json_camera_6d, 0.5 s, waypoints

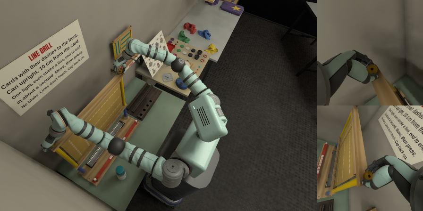R -247 -213 1131, -11 55 83, -92 25 -29, 20, tips 12 22 104, 20 53 105, 5 56 105. L -509 187 844, -29 39 87, 48 -73 49, 18, tips 14 -23 104, 20 -55 105, 6 -52 105. Base. Camera 1481, 10 -54 -84
{"right": {"position": [-0.247, -0.213, 1.131], "rotation": [0.370, 0.795, -0.481, -0.923, 0.252, -0.292], "gripper": 0.020, "thumb": [0.012, 0.022, 0.104], "index": [0.020, 0.053, 0.105], "middle": [0.005, 0.056, 0.105]}, "left": {"position": [-0.509, 0.187, 0.844], "rotation": [-0.828, -0.560, -0.026, 0.477, -0.729, 0.491], "gripper": 0.018, "thumb": [0.014, -0.023, 0.104], "index": [0.020, -0.055, 0.105], "middle": [0.006, -0.052, 0.105]}, "base": [0.000, 0.000, 0.000]}

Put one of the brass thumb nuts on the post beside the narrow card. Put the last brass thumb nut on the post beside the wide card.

{"right": {"position": [-0.247, -0.213, 1.131], "rotation": [0.369, 0.797, -0.478, -0.923, 0.251, -0.292], "gripper": 0.006, "thumb": [0.015, 0.039, 0.098], "index": [0.019, 0.045, 0.102], "middle": [0.005, 0.047, 0.102]}, "left": {"position": [-0.508, 0.189, 0.844], "rotation": [-0.729, -0.635, -0.256, 0.492, -0.746, 0.449], "gripper": 0.003, "thumb": [0.016, -0.041, 0.098], "index": [0.018, -0.045, 0.102], "middle": [0.005, -0.047, 0.102]}, "base": [0.000, 0.000, -0.001]}
